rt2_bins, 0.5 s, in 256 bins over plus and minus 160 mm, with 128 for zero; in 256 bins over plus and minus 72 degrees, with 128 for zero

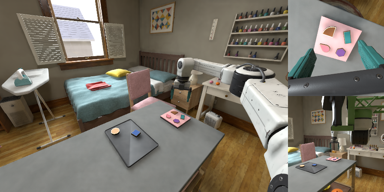R 611 -582 146, 0 0 -100, -99 -15 0, 94. Base. Camera 488 115 488, 45 -78 -44, -87 -50 0

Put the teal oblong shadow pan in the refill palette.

1 128 128 128 128 128 128 0 128 128 128
